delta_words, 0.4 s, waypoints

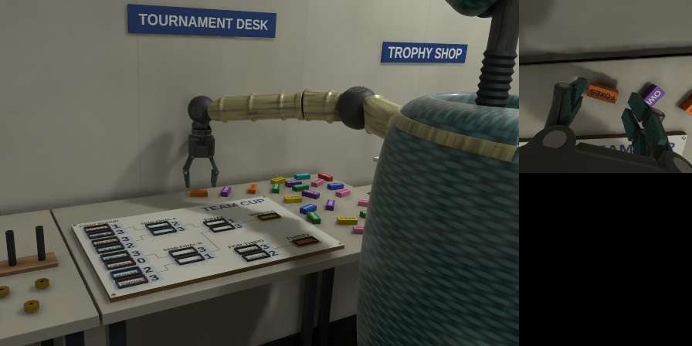R -165 505 1530, 0 100 1, 98 0 18, 71. Base. Camera 545, 2 29 96, 100 -5 0

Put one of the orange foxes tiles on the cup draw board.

R left 3 down 25 near 2 tipaway 0 B500500500
